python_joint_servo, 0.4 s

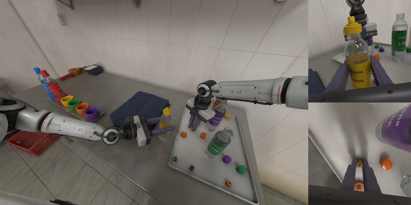R joints 102 13 -127 70 -64 64 94, 549 -106 20, 0 0 -100, -73 -69 0, 17. L joints 76 54 -116 120 -67 -25 -45, 475 23 109, 57 -81 -17, -82 -57 0, 50. Torso joints 346. Base. Head 14 40. Camera 152 20 505, 74 18 -64, 24 -97 0
right.servo_j([1.784, 0.220, -2.215, 1.216, -1.125, 1.116, 1.635])
right.gripper.move(0.017)
left.servo_j([1.333, 0.941, -2.019, 2.088, -1.161, -0.432, -0.783])
left.gripper.move(0.050)
torso.move(0.346)
base.move(0.000, 0.000, 0.000)
head.move(0.239, 0.700)

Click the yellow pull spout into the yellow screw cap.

right.servo_j([1.893, 0.215, -2.149, 1.218, -1.074, 1.240, 1.596])
right.gripper.move(0.010)
left.servo_j([1.332, 0.941, -2.018, 2.087, -1.164, -0.432, -0.781])
left.gripper.move(0.046)
head.move(0.242, 0.700)
